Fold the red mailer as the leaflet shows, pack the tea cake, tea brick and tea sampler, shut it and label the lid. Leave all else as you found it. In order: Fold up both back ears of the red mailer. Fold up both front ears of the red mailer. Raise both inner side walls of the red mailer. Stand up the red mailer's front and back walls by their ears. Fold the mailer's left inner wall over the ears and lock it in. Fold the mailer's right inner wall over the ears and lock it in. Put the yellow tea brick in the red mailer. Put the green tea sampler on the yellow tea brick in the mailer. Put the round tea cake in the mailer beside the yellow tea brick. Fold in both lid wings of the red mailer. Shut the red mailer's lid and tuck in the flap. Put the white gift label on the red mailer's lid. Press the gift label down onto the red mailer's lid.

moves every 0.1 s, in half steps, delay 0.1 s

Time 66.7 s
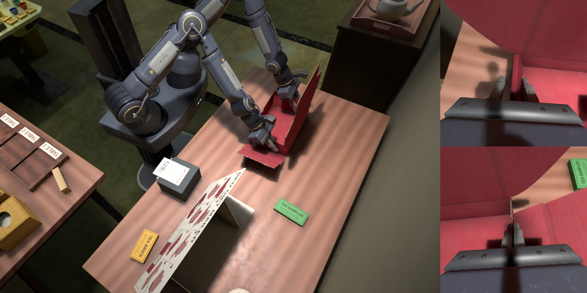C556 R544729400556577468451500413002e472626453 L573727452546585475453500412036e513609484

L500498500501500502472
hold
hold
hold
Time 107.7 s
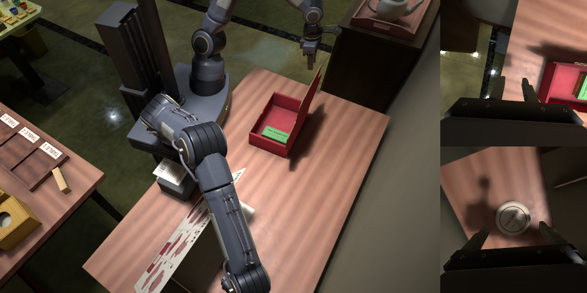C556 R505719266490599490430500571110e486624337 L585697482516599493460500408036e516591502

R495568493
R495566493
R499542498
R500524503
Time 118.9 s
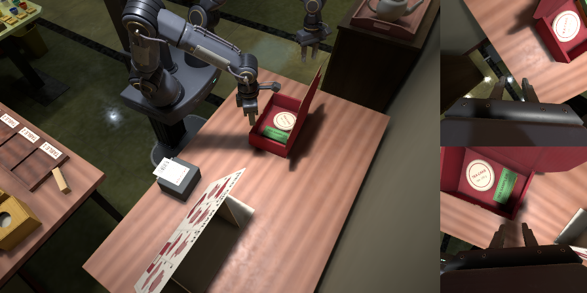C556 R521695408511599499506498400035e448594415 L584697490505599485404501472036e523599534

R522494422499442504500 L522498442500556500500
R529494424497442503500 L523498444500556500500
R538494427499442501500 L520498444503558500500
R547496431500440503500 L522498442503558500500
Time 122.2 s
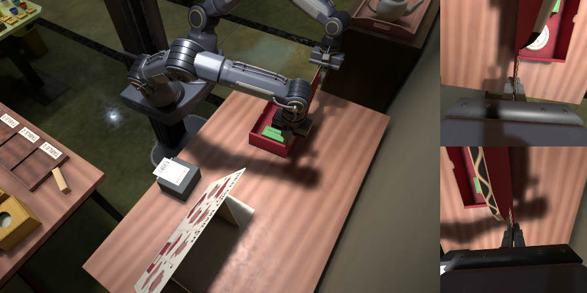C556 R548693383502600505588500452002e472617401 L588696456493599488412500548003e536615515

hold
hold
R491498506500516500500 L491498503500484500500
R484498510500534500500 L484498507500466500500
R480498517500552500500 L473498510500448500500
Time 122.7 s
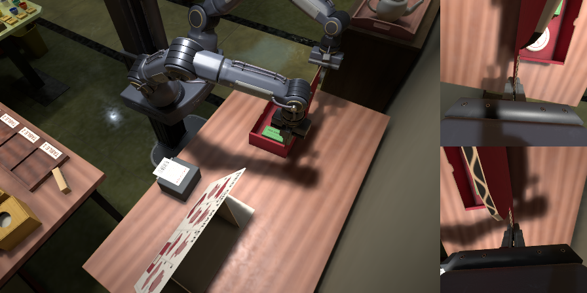C556 R547693384503600505585500448002e472616401 L587696457494599488410500544002e536614515

R477498522500566500500 L465498509500434500500
R476500529499578499500 L459500504499422499500
R477500537499582499500 L456500498497418497500
R483500539500584497500 L453500492497416497500
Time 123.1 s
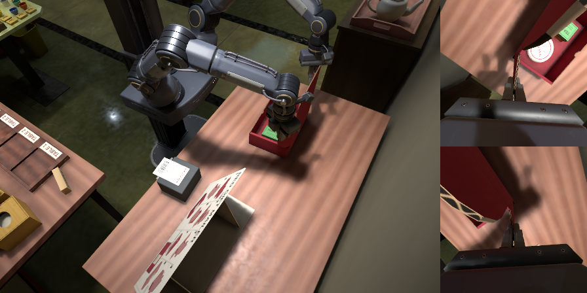C556 R542693389506600502546499411002e467609404 L579696458502599485400501491002e529606517

R487500541499584496500 L456502487497416497500
R492502541500582494500 L459502481494418497500e445474461
R495504541500578492500 L461504480492422494500
R497506537499570487500 L465506478489430491500
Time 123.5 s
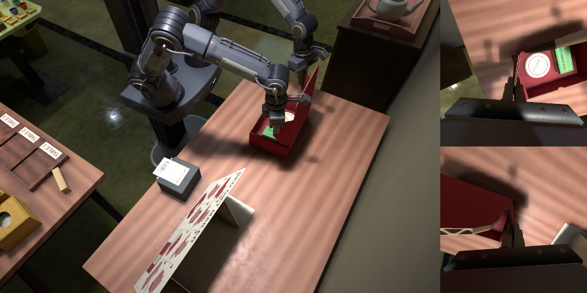C556 R540694397510599497486498401002e465602413 L571697455514598487424502434002e517599512

R495508535497562483500 L468510481486440489500
R490514530495544474500 L472516488483456480500
R483520522488526467500 L476522498481474471500
R477526517482512464500 L477528505479490467500
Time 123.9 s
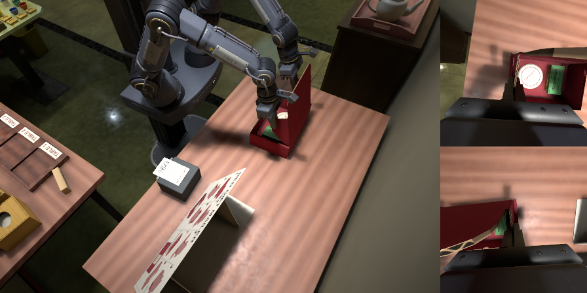C556 R539696403521597488451500413002e461597421 L565699452528595485454500411002e505595505

R477530514479504462500 L479532510479498462500
R479532512481498466500 L482530510482500464500
R482526510483498474518 L487524510486502472500
R490514507490498484500 L494514506495502483500
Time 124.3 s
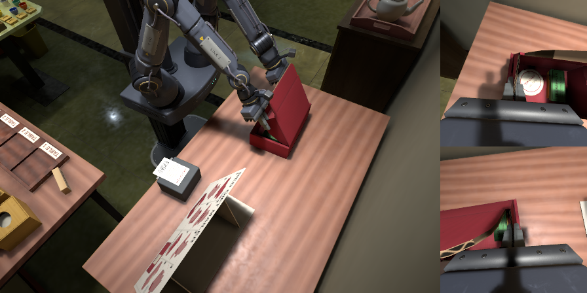C556 R535702406546585475447503415002e460592436 L561705453552580472457497410002e489596493

hold
L500500500500500500500
hold
hold
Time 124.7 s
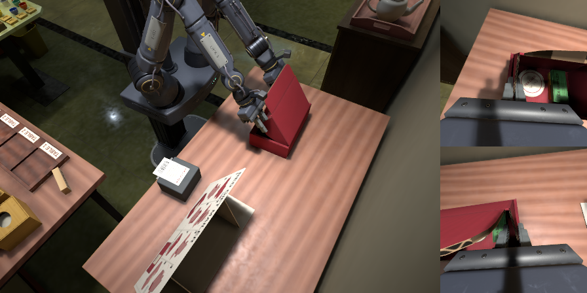C556 R534704407552581472448503414020e464593446 L560707454558576469456497410002e484599487

R496494501
R482472510
R467444518499498501500
R462422521496490507500
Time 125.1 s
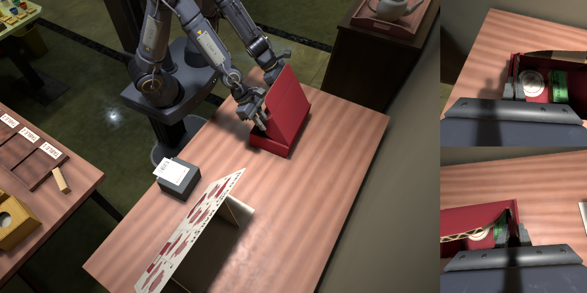C556 R531700408552581472449503414020e460591446 L561707454558576469456497410002e484599487

R466408514493478513540
R479398501488462520540
R494394489484452524540
R504392487481448527540
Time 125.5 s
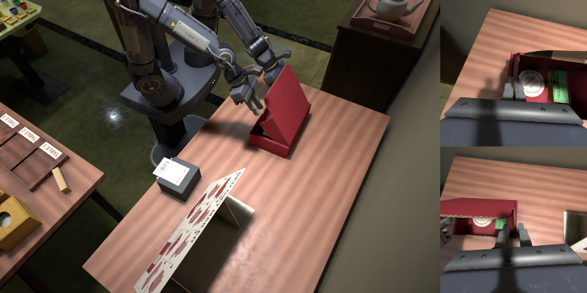C556 R526680410548584476467493406020e436585433 L561707454558576469456497410002e484599487

R514398497483446528540
R539432526483444528540
R563468553483444528540
R577494567481446527531
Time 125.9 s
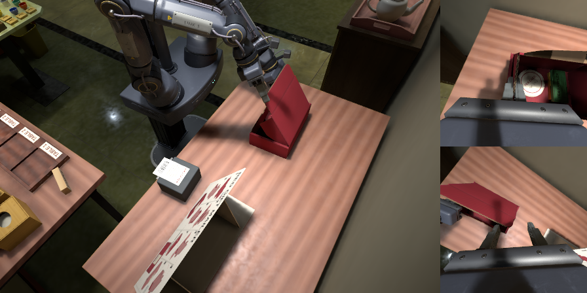C556 R532663412539591483509478403067e432586427 L560707454558576469456497410002e484599487

R576504569483450525500
R546506544490470515500
R514502517496488504500
hold
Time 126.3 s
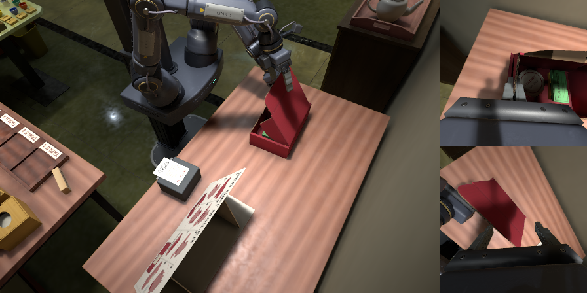C556 R544663423530594484540472413091e450589431 L561707454558576469456497410002e484599487

hold
R506510494500502500500
R511520492
R510518493
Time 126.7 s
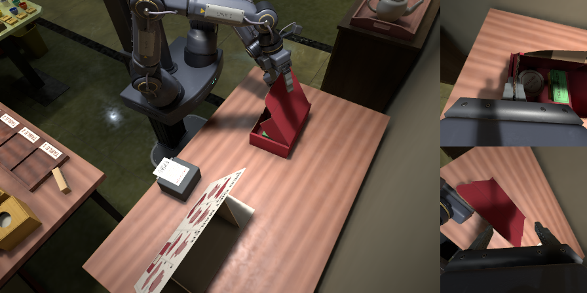C556 R545665422530594484540472413091e451589431 L561707454558575469456497410002e484599487

R504512499 L499500501500500500518
R501508499
hold
R501506499
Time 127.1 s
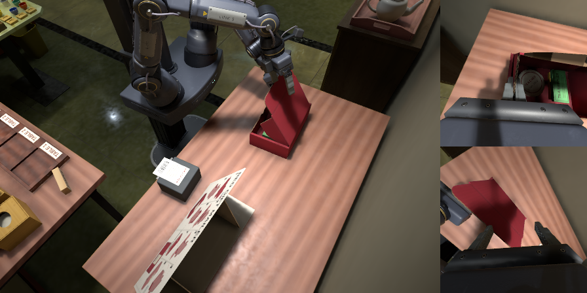C556 R546666421529594485540473413091e453590431 L561707454558575469456497410002e484599487

hold
hold
L497492503
L480472511
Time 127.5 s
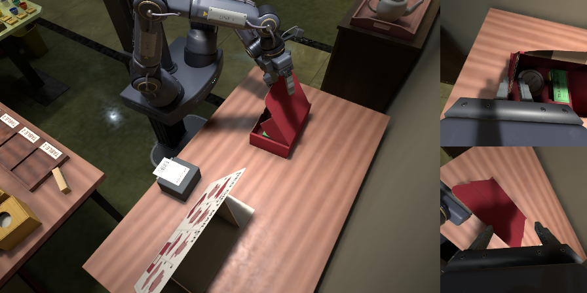C556 R546666421529594485541473413091e453590430 L560707454558576469456497410020e484599487

L464452524
L470444546
L492450566
R496504501 L519470568503510503500
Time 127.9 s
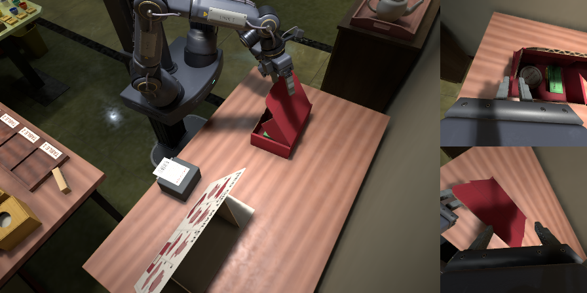C556 R546667421530594484540473413091e453590431 L555698461558575469456497410020e478592496

R494506503 L537490564504520507500
R494508503 L545502554506524509500
R494508503 L546504530506522506500
R494506503497502497500 L548504509504520504500
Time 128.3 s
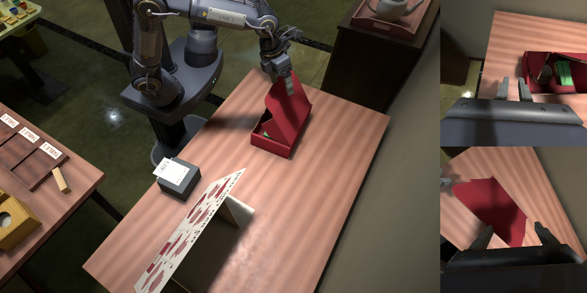C556 R545667422529594484540473413091e453590431 L563696473549579464444497417020e493587519

R494506503 L548506501504518507500
R493506504497500497500 L551508495504518507540e577532556
R493508504497500497500 L561512477504524507500e584544535
R490508504497500494500 L567518457506530509500
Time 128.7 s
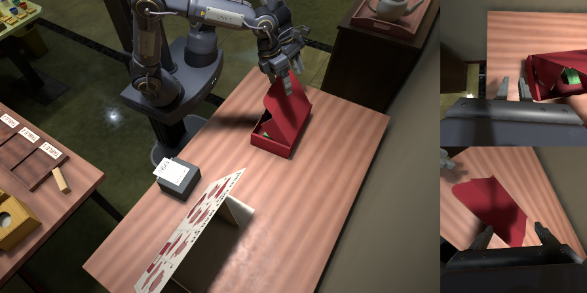C556 R544668422531594483540471413091e451589431 L574698472540582460433497426020e510592534

R490508504497500494500 L577522447506534511500
R490508504497502494500 L580522444506534511500
R490508504497502494500e491494514 L580522442507536510500
R490510504494500494500e491494514 L573524434507536510500
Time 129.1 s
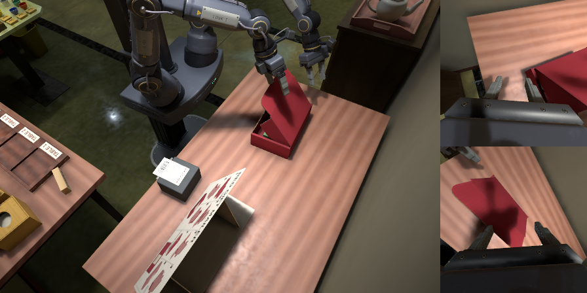C556 R542669423534592482538469413091e449588431 L591702461523587457417494445057e531606536

R490508504494500494500 L543528424507536510500
R490508504497502494500 L507530415507534510500
R489508506497502494500 L474528408507536510500
R489508506496500493500 L457530408507534510500
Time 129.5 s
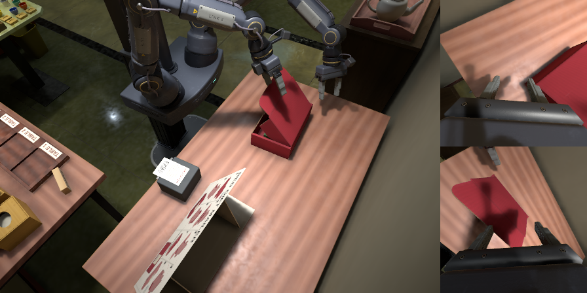C556 R540671425537591480537465414091e446587433 L598709444503591458406489469060e546625525

R489510506 L451530413506522506500
R490508504497500494500 L449530413
R490508504497502494500 L449530413
R490508504496502496500 L451528416
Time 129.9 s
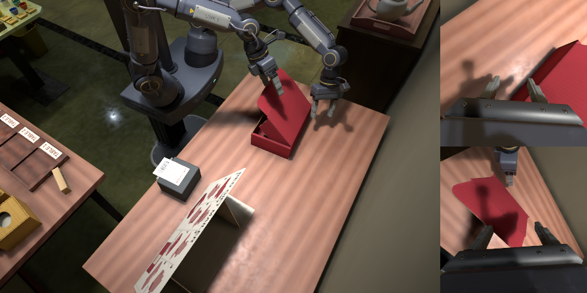C556 R538672426541589478536462415091e444586434 L588716425494592461403486481060e547636509

R494506503497500497500 L469518449
L489504483
R497502500499500499500 L499498499
hold
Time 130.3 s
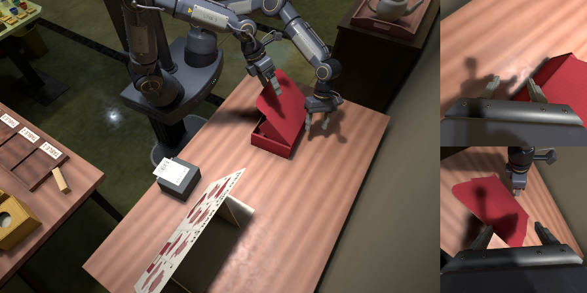C556 R537673426542588477535461415091e443586434 L582719416494592461403486481060e544639500

hold
R503502500497500497500 L493502507
R501506501 L489506511
R496522504497500497500 L489506511
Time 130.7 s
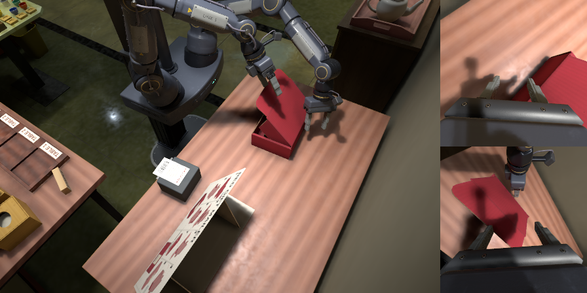C556 R538673426543587477535460415091e443586435 L582720416494592461403486481060e544638500

R487536507 L491502506
R486554505
R493570501 L493500501
R503582494
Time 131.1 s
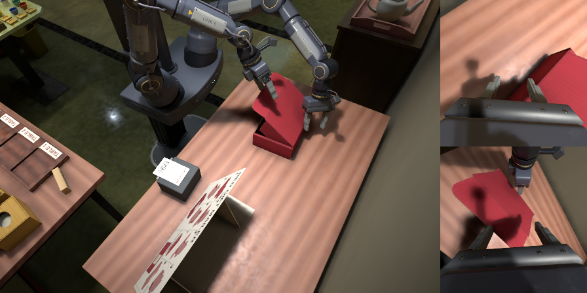C556 R535681428543587477536461415092e444586436 L582720417496592460403487480059e545637502

R510584490
R511572492
R511560492
R514546492
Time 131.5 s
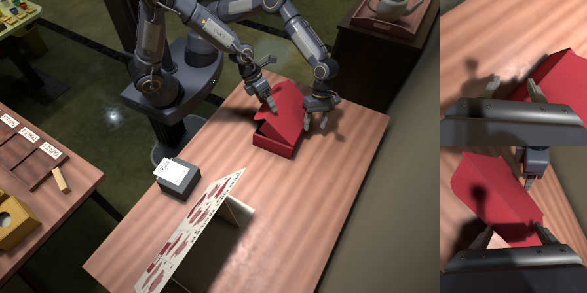C556 R537698427543587477535460415091e455589441 L581720417495592461403486480060e545637502

R516540490
R513534490
R509528492
R504524496
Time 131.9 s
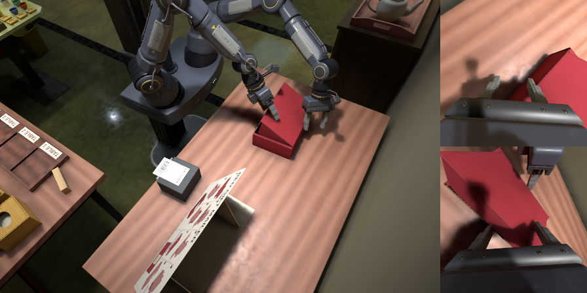C556 R540706425544587476535459416091e464593445 L581720417495592461403486481060e545637502

R499522499
R490516504
R483512508
R479506512
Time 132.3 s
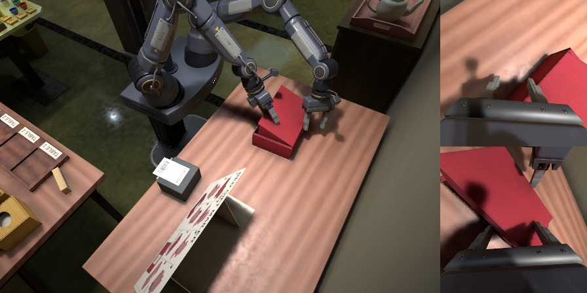C556 R539710426544587476535459416092e468595448 L581720417495592461403486481060e545637502

R476508512
R474522514
R476536512
R482544510
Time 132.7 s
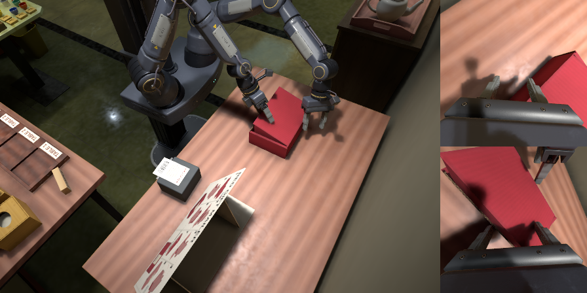C556 R535713428544586476535458416091e468596455 L580721417494592461403486481060e545637502

R487542507
R490532504
R494522503
R496514501
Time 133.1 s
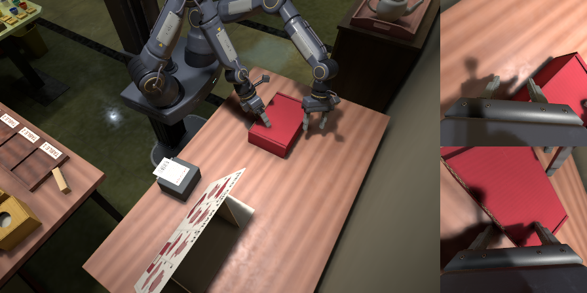C556 R533720429544586476535458416092e474602465 L580721417494592461403486481060e544637502

hold
hold
R496510501
R493504501 L500492500
